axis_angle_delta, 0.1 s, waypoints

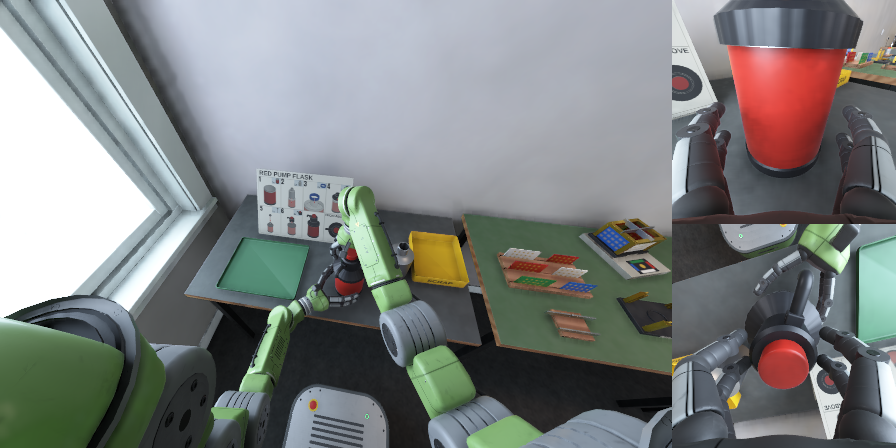R 525 29 211, 0 0 -100, 23 97 0, 80, tips 18 -48 146, 18 48 147, -18 48 147, -18 -48 147. L 503 51 58, 71 -70 -12, -70 -71 0, 126, tips 18 74 147, 18 -74 147, -18 -74 147, -18 74 147. Base. Camera 111 14 851, 65 10 -75, 16 -99 0

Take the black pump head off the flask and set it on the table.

right position: 0.0 0.0 -0.5; rotation: -0.53 -0.06 0.84 0.6; gripper: 8.0; thumb: 0.0 0.0 0.0; index: 0.0 0.0 0.0; middle: 0.0 0.0 0.0; ring: 0.0 0.0 0.0
left position: 1.8 -1.7 -0.1; rotation: 0.56 -0.14 0.82 0.5
base: 0.0 0.0 0.0
